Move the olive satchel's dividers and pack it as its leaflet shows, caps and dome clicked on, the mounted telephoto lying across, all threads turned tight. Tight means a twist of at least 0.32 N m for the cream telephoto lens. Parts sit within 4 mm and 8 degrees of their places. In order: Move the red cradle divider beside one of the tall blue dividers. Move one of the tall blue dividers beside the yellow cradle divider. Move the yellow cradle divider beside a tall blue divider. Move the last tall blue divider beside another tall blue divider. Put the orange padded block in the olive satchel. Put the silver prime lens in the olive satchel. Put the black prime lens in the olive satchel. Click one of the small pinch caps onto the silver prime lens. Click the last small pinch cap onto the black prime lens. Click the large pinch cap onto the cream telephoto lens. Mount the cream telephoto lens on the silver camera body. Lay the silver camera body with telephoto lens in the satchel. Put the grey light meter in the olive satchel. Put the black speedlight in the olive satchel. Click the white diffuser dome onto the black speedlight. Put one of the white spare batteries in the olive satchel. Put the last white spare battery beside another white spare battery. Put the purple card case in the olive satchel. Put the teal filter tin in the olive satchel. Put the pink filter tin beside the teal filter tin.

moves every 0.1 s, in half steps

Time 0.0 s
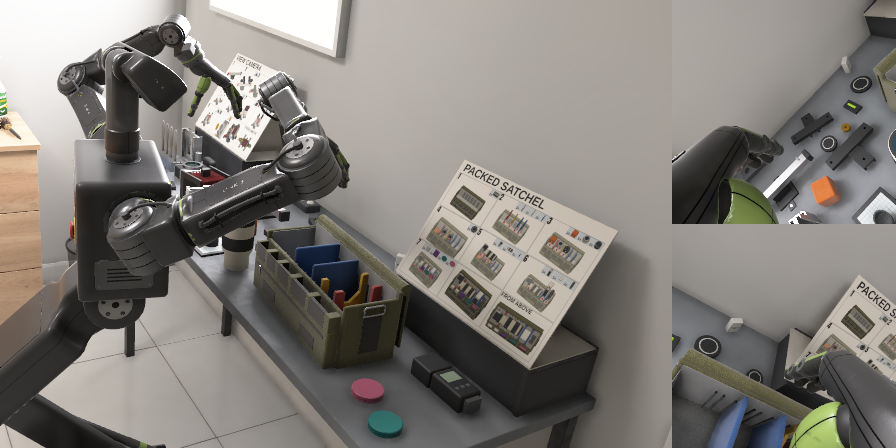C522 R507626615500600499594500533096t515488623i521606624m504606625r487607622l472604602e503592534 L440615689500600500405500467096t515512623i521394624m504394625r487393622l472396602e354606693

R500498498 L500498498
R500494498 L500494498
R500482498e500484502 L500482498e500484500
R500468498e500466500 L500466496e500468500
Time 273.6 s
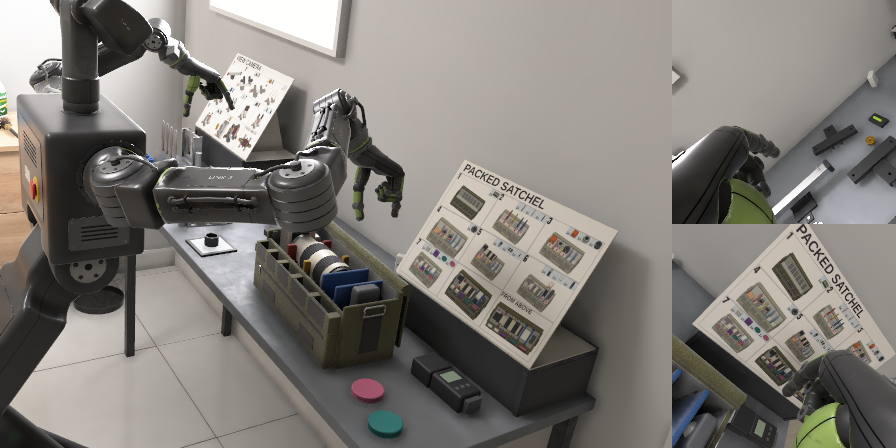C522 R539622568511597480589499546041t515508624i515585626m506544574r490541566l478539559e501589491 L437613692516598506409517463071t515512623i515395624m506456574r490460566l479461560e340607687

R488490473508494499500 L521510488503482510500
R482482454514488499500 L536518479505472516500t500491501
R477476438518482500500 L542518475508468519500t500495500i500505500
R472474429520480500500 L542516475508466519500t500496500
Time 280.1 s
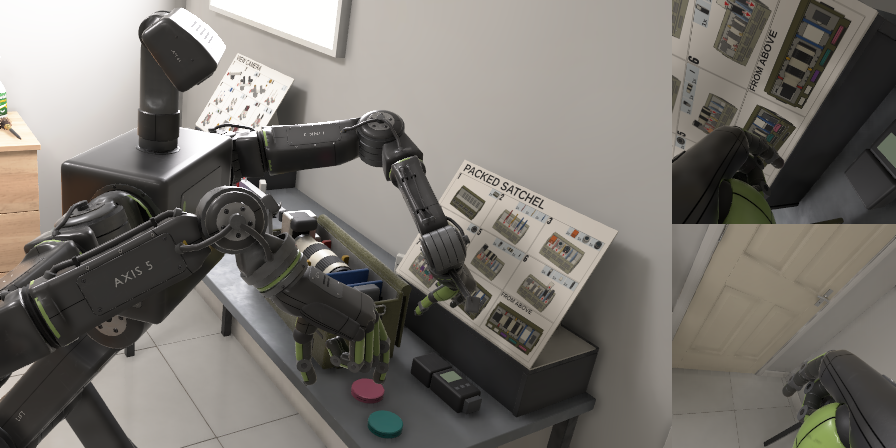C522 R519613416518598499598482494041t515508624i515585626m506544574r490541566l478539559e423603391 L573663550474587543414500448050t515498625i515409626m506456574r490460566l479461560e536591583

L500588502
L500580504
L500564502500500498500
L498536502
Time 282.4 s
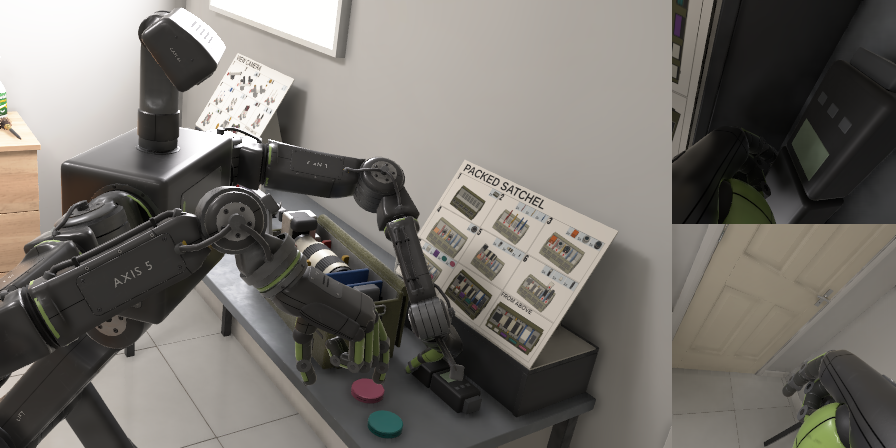C522 R519613415518598499598482494041t515508624i515585626m506544574r490541566l478539559e423603391 L574697554475587543414500449050t515498625i515409626m506456574r490460566l479461560e537612580

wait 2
Lt500496500i500504500
hold
Lt500496500i500504500
Lt500496500i500504500
Lt500496500i500504500
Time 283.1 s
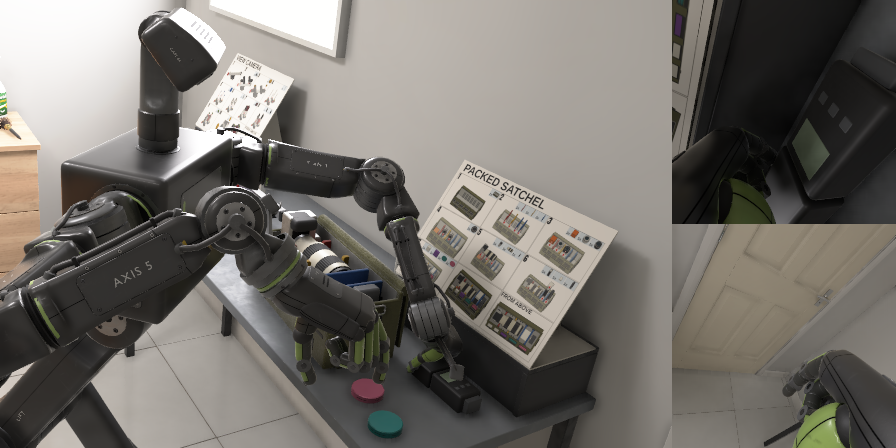C522 R519613415518598499598482494041t515508624i515585626m506544574r490541566l478539559e423603391 L574697554475587543414500449044t515493625i515413626m506456574r490460566l479461560e537612580

Lt500496500i500504500
Lt500497500i500504500
Lt500501500i500504500
Lt500502500i500504500
Lt500498500i500502500
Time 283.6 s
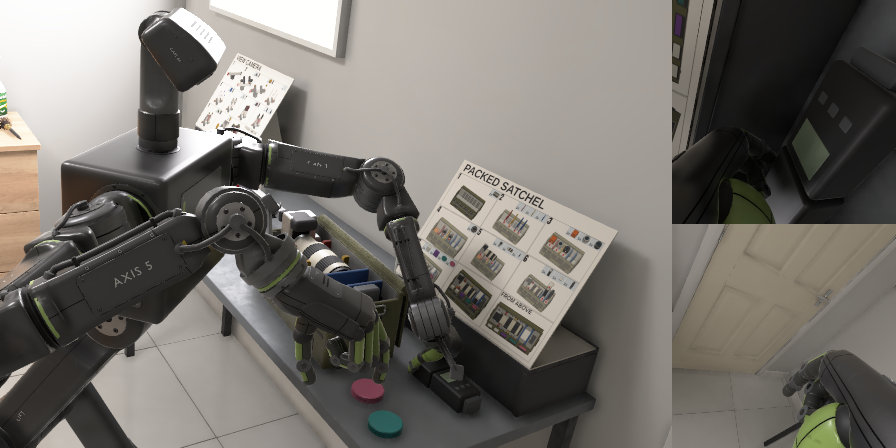C522 R519613416518598499598482494041t515508624i515585626m506544574r490541566l478539559e423603391 L574697554475587543414500449039t515492625i515419626m506456574r490460566l479461560e537612580

Lt500493500i500506500m500500498r500500498l500500499
Lt501489499i501509499m500500497r500500497l500500497
Lm500500497
Lt500489499i501510499m500500497r500500497l501500497
Li501511499m500500497r500500497l501499498
Lm500500497l501499498
Lm500500497r500500497l500500498
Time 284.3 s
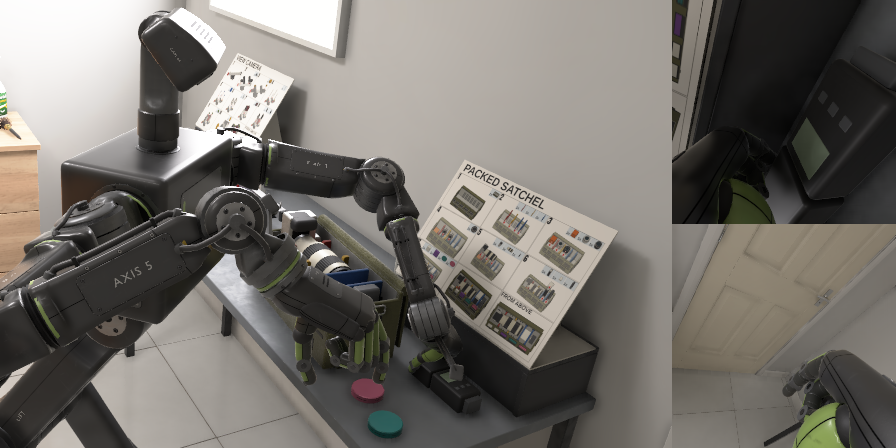C522 R519613415518598499598482494041t515508624i515585626m506544574r490541566l478539559e423603391 L574697554475587543414500449037t515490624i515420625m506456569r490460561l479460555e537612580

L500484500498500500500e500484500
L502460496494500497500m500500497r500499497l500500498
L507440489489498493500
L510428481485498491500m500500497r500499498l500499498
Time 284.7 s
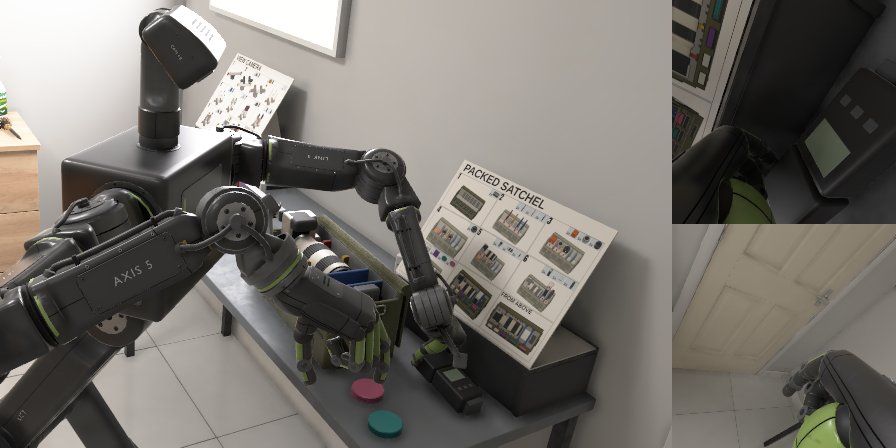C522 R519613416518598499598482494041t515508624i515585626m506544574r490541566l478539559e423602391 L575690553477589539414500449037t515490624i515420625m506456566r490459558l479460553e537607582

L516422471485500491500
L521426466485500491500m500499498r499499499e498460498
L523434460485500493500
L526440452485500493500r500499499l500499499
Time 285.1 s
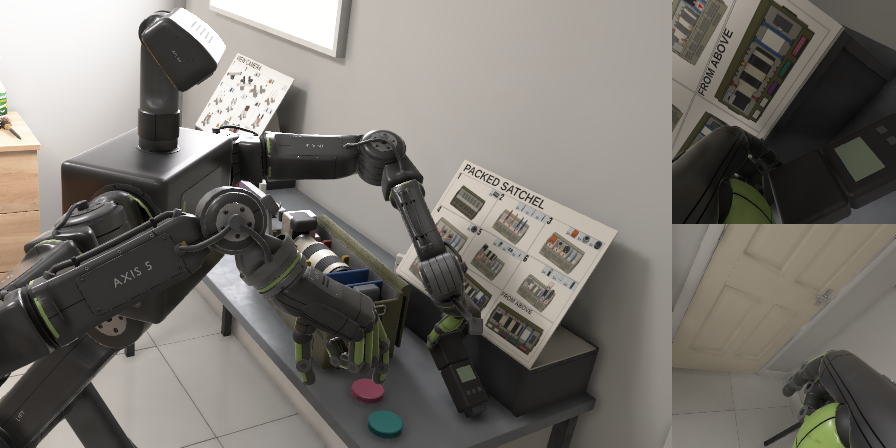C522 R518613415517598499598483494041t515508624i515585626m506544574r490541566l478539559e423603391 L580675545483594529414500448037t515490624i515420625m506455563r490459557l478459552e537598584

L531448446485500491500
L533458445485500491500
L530466448487500491500r499499499
L528476454489500493500
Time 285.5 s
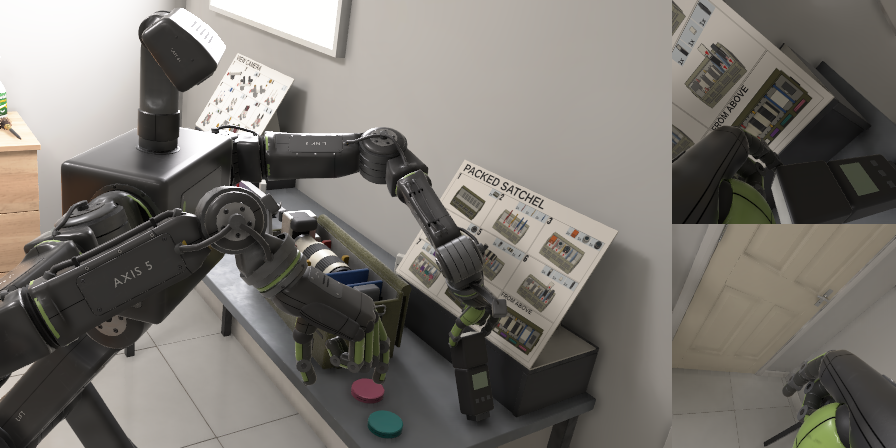C522 R519613415518598499598482494041t515508624i515585626m506544574r490541566l478539559e423603391 L587666532489598519414500448038t515490624i515420625m506455563r490458556l478458551e537596578

L521476464496500498500
L514466477509500507500
L511460483521500514500
L509466483529500516500
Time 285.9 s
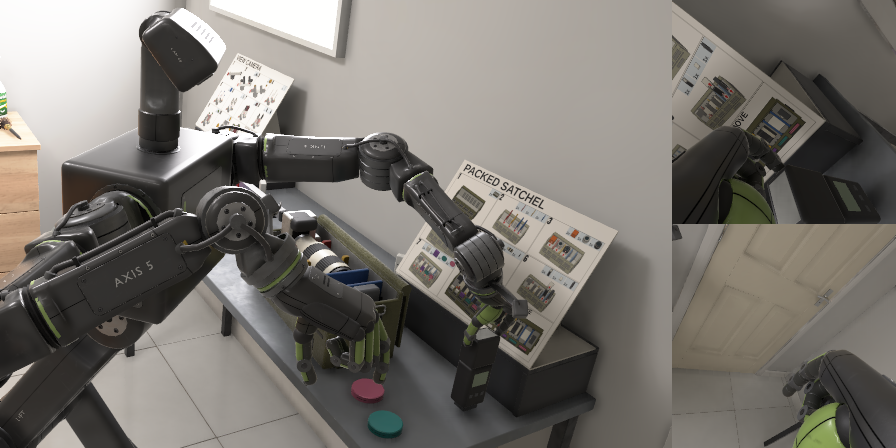C522 R519613416518598499598482494041t515508624i515585626m506544574r490541566l478539559e423603391 L591660526485596524415499448038t515490624i515420626m506455563r489457556l478458551e536596566

L505478486523502514500
R498498502 L501488494511502507500
hold
hold
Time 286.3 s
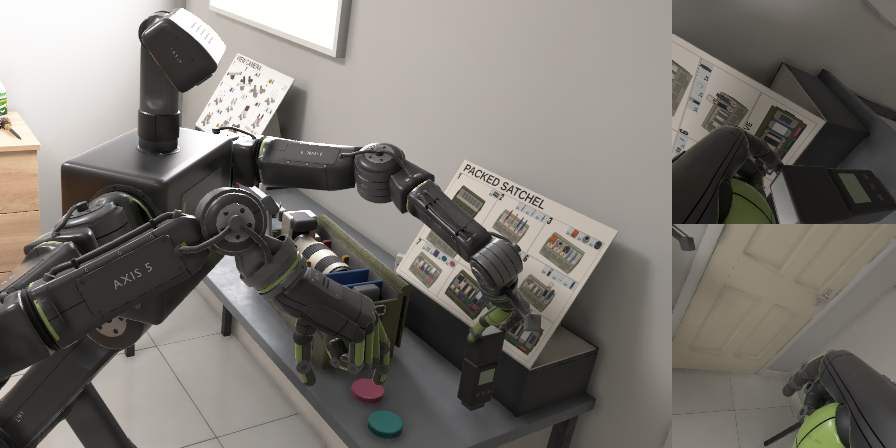C522 R519613415518598499598482494041t515508624i515585626m506544574r490541566l478539559e423603391 L592658524478591535414500448038t515490624i515420626m506455563r489457556l478458551e535598557

hold
hold
L488486505493506509500t501487499i501513498
L477478510486514521500t501480498i501519497r500500501e505476541
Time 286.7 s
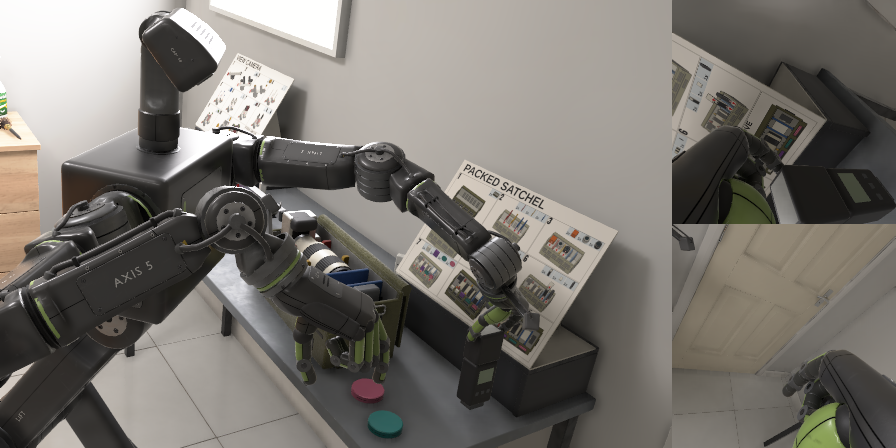C522 R519613415518598499598482494041t515508624i515585626m506544574r490541566l478539559e423603391 L591657524477591534413496450037t516490624i516420626m506455563r489457556l478458551e535597558

L475472514482518527500t500479498i501520497e504472547
L473472512480518528500t500477497i501521496r500499500
L473472512482518527500t500478497
L473474510482518527500
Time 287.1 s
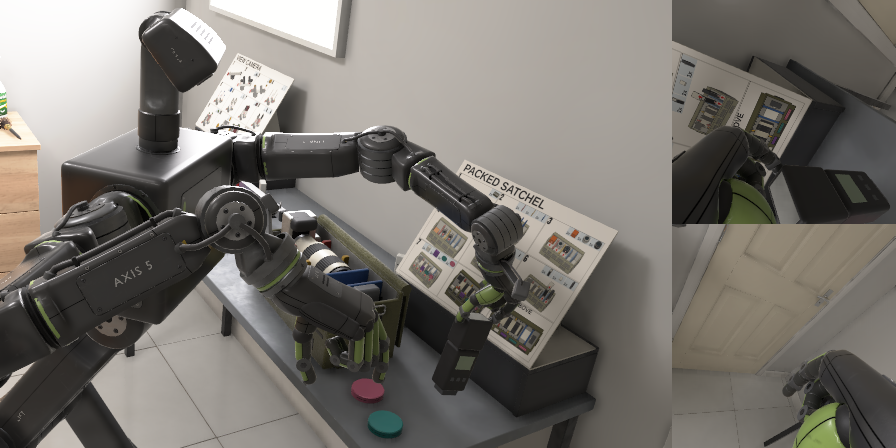C522 R519613416518598499598482494041t515508624i515585626m506544574r490541566l478539559e423603391 L585653526464589527411476462037t516489624i514420625m506455563r490457556l478458551e536592569

L473474510482518527500
L475476510482520527500
L475476510484522525500
L475478510484524523500
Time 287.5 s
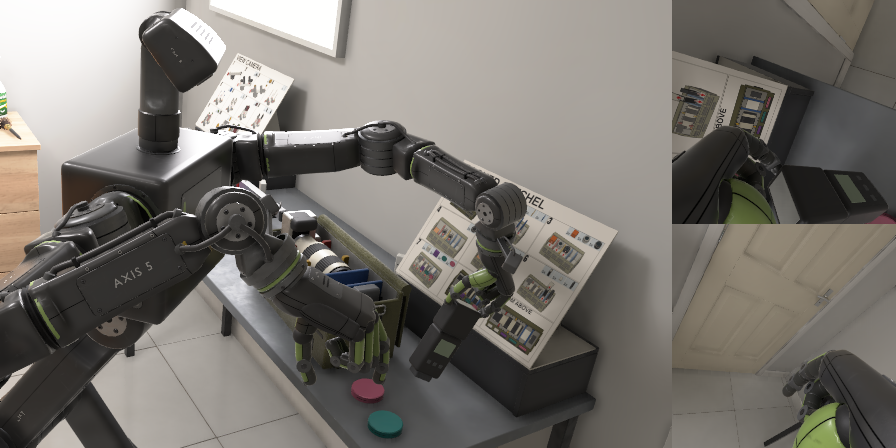C522 R519613415518598499598482494041t515508624i515585626m506544574r490541566l478539559e423603391 L579647528449583522414453482036t516489624i514420625m506455563r490457556l478458551e536591577

L477480508485528517500
L479482508485530513500t498479497i503521496
L479482506485532511500
L479482506485532509500
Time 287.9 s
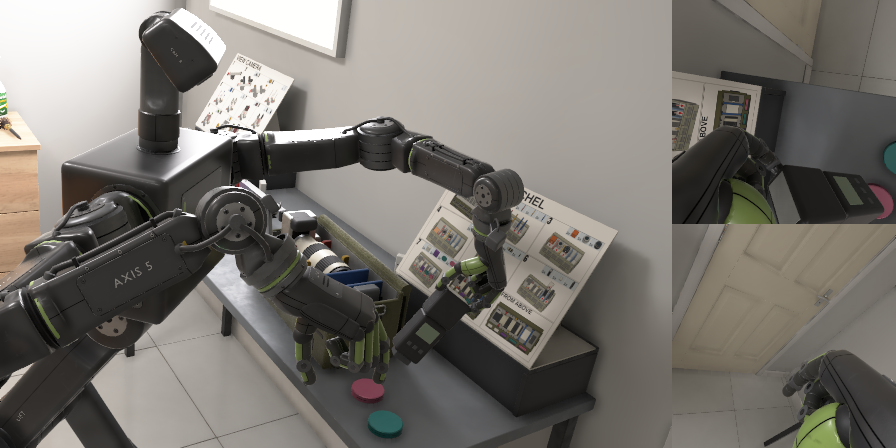C522 R519613416518598499598482494041t515508624i515585626m506544574r490541566l478539559e423603391 L574644529446580526418443506036t515489624i514420625m506455563r490457556l478458551e536592583

L481482506485532509500e496496524
L481482506485532511500
L481482506485532511500
L479484506485532511500
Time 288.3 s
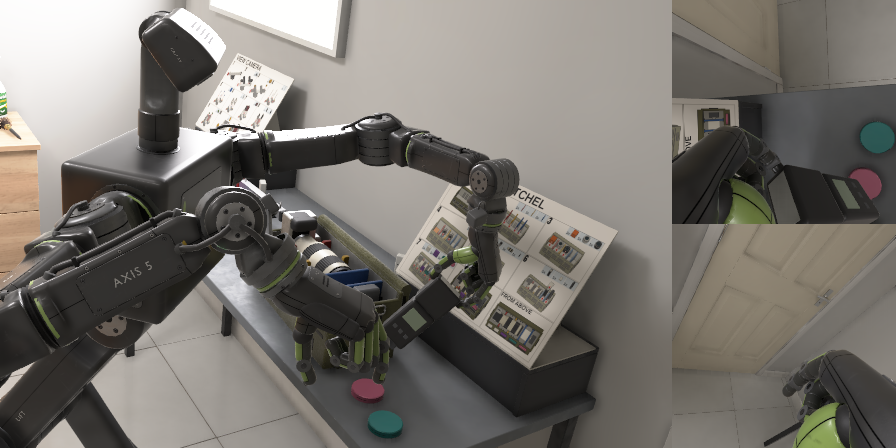C522 R519613415518598499598482494041t515508624i515585626m506544574r490541566l478539559e423603391 L570641531447579530427439532036t514489624i514420625m506455563r490457556l478458551e535591588

L479482506485532509500
L479482508487532509500
L479482506487532511500
L481482506485532511500
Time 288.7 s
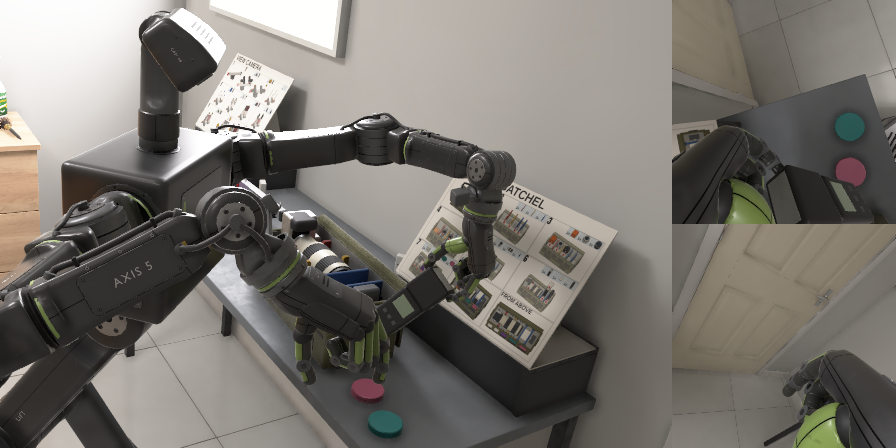C522 R519613416518598499598482494041t515508624i515585626m506544574r490541566l478539559e423603391 L566638532450579535442439554036t514489624i514420625m506455563r490457556l478458551e535593592

L481482506485532509500
L479482508486532505500
L477480508484534503500t502479497e494500520
L477480508484532501500e494498520
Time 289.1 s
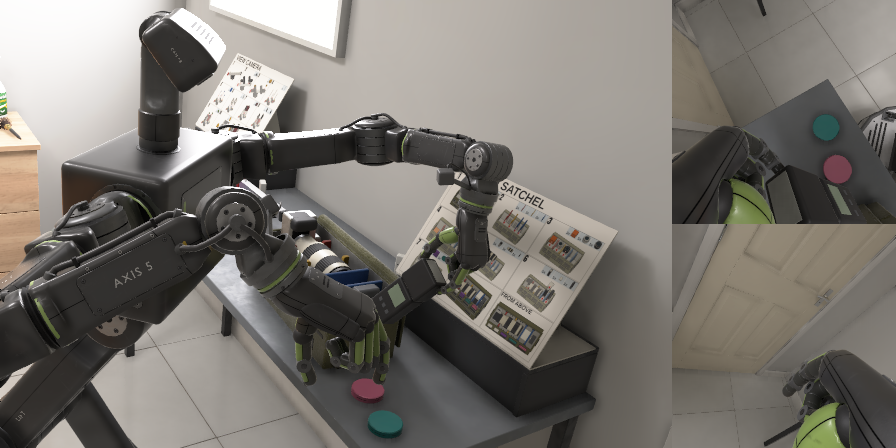C522 R519613415518598499598482494041t515508624i515585626m506544574r490541566l478539559e423603391 L563635533456581538460444573036t513489624i514420625m506455563r490457556l478458551e534594596

L477480506484532499500e494502520
L477482506482532498500e494506522
L479482508482532498500
L479480508484532499500
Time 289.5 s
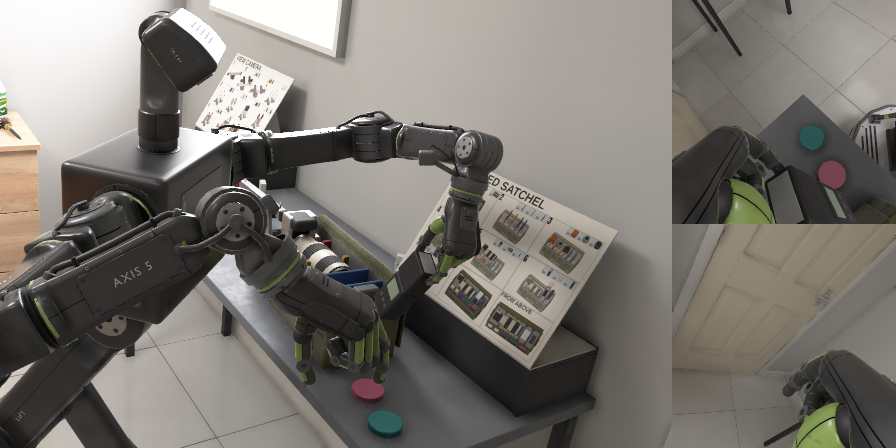C522 R519613415518598499598482494041t515508624i515585626m506544574r490541566l478539559e423603391 L558631534466587537479455587036t513489624i514420625m506455563r490457556l478458551e533595601

L479480508484532499500
L477482508482530498500
L477482508482530498500
L479482510484532499500
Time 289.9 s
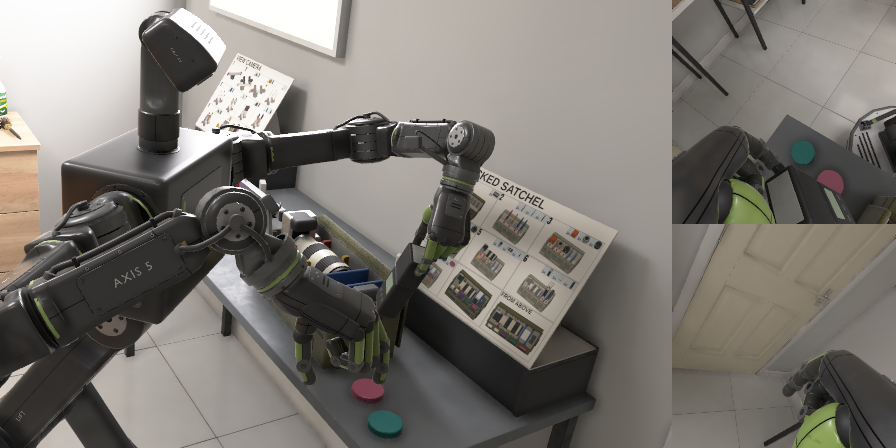C522 R519613415518598499598482494041t515508624i515585626m506544574r490541566l478539559e423603391 L554628535476592532501467594036t513489624i514420625m506455563r490457556l478458551e531597605

L479482508484532497500t504479497i503522497
L479480508482532496500
L479480508482532496500
L477482510482532496500e495504514
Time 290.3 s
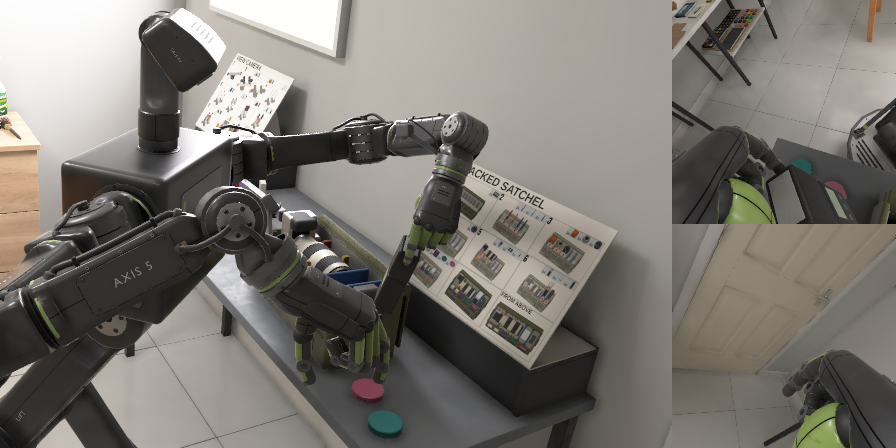C522 R519613415518598499598482494041t515508624i515585626m506544574r490541566l478539559e423603391 L551625536485595526521477595036t515489624i515420625m506455563r490457556l478458551e530599608

L477482510482530494500e493498515
L477480510483530492500e493502515
L477482510483530491500
L479480508483528489500
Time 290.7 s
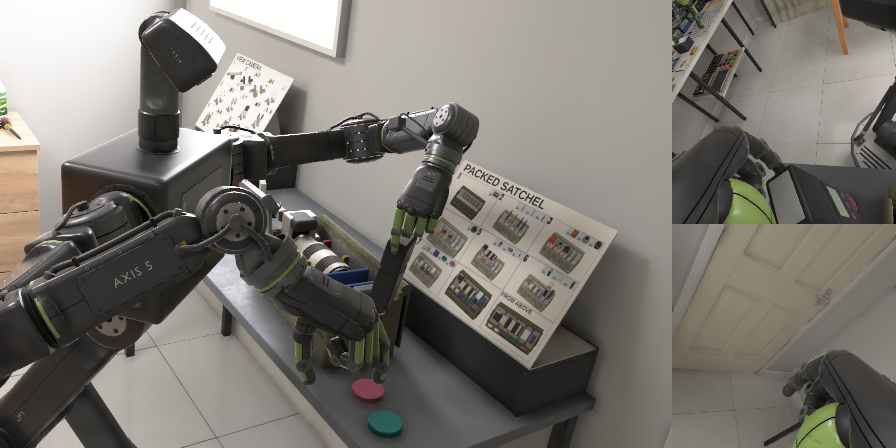C522 R519613416518598499598482494041t515508624i515585626m506544574r490541566l478539559e423603391 L546622538496599514544489589036t515489624i515420626m506455563r490457556l478458551e529600612

L479482508483528491500
L477482510481530490500
L477482510481530488500
L479482510483528489500
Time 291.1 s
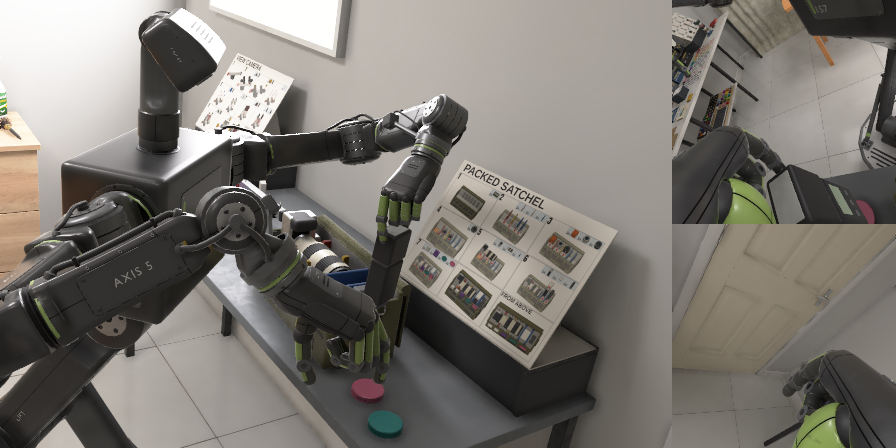C522 R519613416518598499598482494041t515508624i515585626m506544574r490541566l478539559e423603391 L543619539506600500562496578036t516489624i515420626m506455563r490457556l478458551e527602616

L479482512483528491500
L479482510481530490500
L479484510481530488500t500479497
L479484510483530489500e491504515
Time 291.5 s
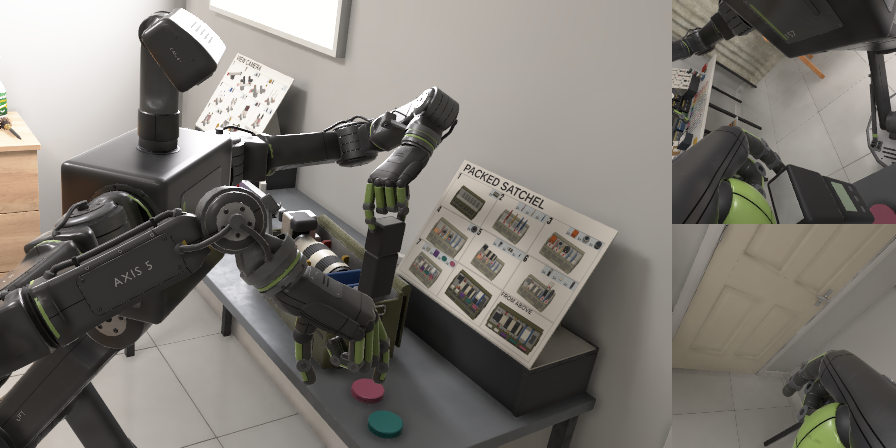C522 R519613416518598499598482494041t515508624i515585626m506544574r490541566l478539559e423603391 L539616540512598485578500563036t516489624i516420626m506455563r490457556l478458551e525604619

L477482510483530491500
L479482510483526491500
L487490507489516493500
L496494504496506498500
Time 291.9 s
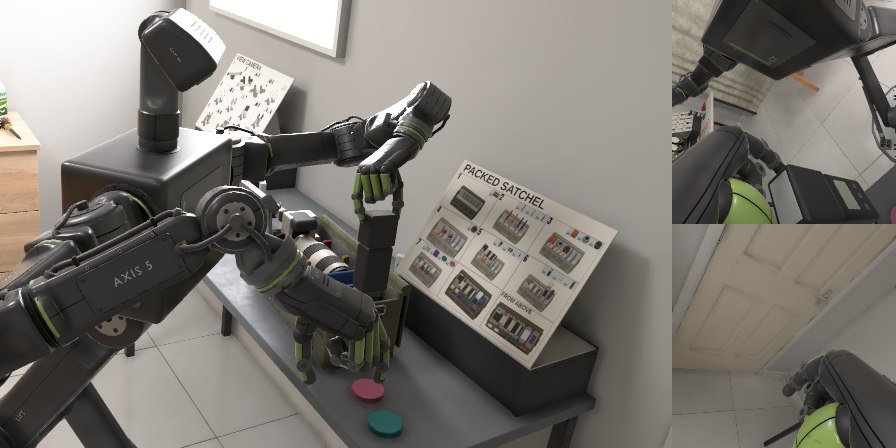C522 R519613416518598499598482494041t515508624i515585626m506544574r490541566l478539559e423603391 L535613541515595471588500547036t516489624i516420626m506455563r490457556l478458551e524605621

L498496502
hold
hold
hold
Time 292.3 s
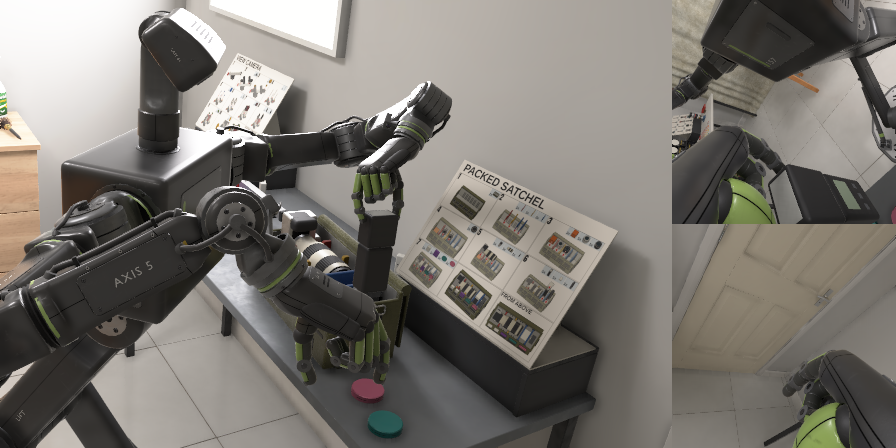C522 R519613416518598499598482494041t515508624i515585626m506544574r490541566l478539559e423603391 L535613541514595471588501547036t516489624i516420626m506455563r490457556l478458551e524605621

hold
hold
hold
B499504500
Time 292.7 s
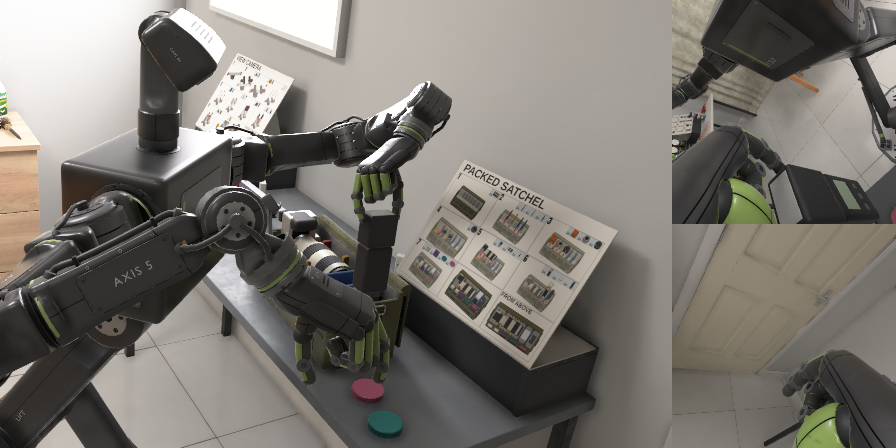C522 R519613416518598499598482494041t515508624i515585626m506544574r490541566l478539559e423603391 L535613541514595471588501547036t516489624i516420626m506455563r490457556l478458551e524605621

B496514499
L496498506 B492528498
B488541498
B485550498
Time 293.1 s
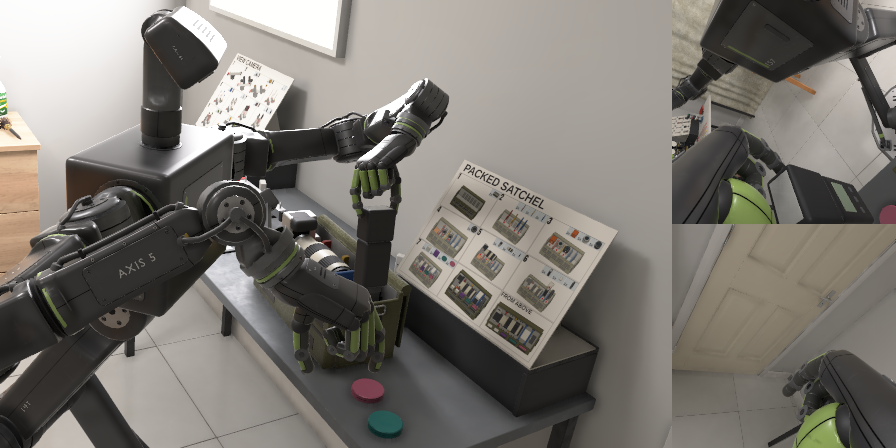C522 R518613425518598499598482494041t515508624i515585626m506544574r490541566l478539559e422602402 L534613550514595472589501546036t516489624i516420626m506455563r490457556l478458551e523605633

B484554498
B484553498
B487545498
B490534498
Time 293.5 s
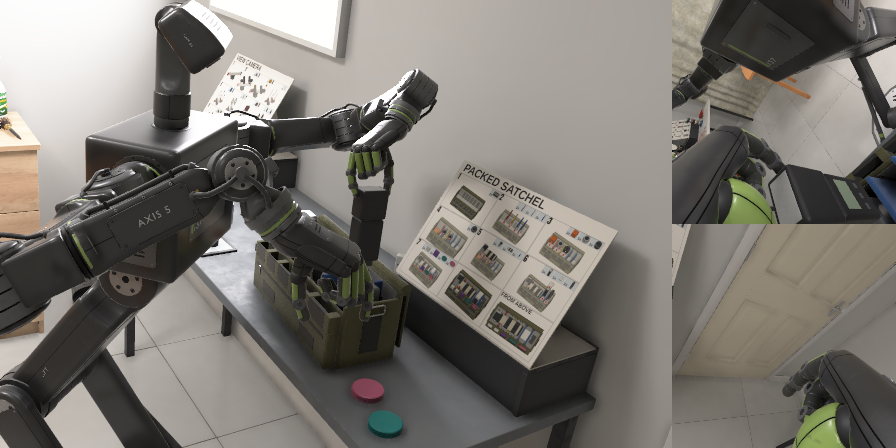C522 R516612448518598498598482494041t515508624i515585626m506544574r490541566l478539559e420603425 L533613574514595471589501546036t516489624i516420626m506455563r490457556l478458551e523605654

B494520499
hold
hold
hold
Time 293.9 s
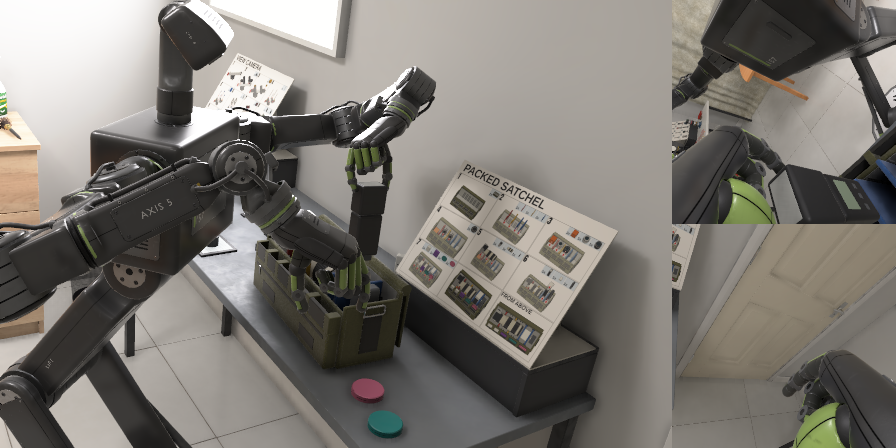C522 R515613454518598499598482493041t515508624i515585626m506544574r490541566l478539559e419603430 L533613579514595471589501546036t516489624i516420626m506455563r490457556l478458551e523605659

hold
hold
hold
hold
